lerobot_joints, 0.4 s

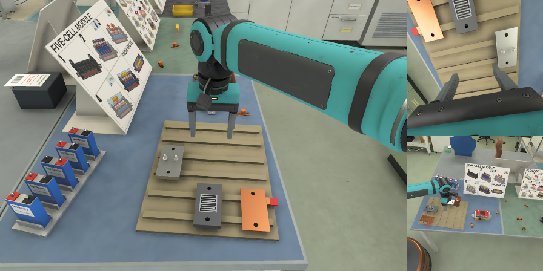R joints 66 4 94 1 84 34, 325 -571 110, 1 4 -100, 99 -17 0, 77. Base. Camera 424 -61 541, -12 -75 -65, -99 14 2
{"j1.pos": 65.7, "j2.pos": 3.9, "j3.pos": 94.3, "j4.pos": 1.4, "j5.pos": 83.7, "j6.pos": 33.9, "grip.pos": 70, "forward.pos": 0.0, "left.pos": 0.0, "turn_left.pos": 0.0}

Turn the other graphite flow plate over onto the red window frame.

{"j1.pos": 63.0, "j2.pos": 0.1, "j3.pos": 101.1, "j4.pos": 10.5, "j5.pos": 92.5, "j6.pos": 37.3, "grip.pos": 70, "forward.pos": 0.0, "left.pos": 0.0, "turn_left.pos": 0.0}
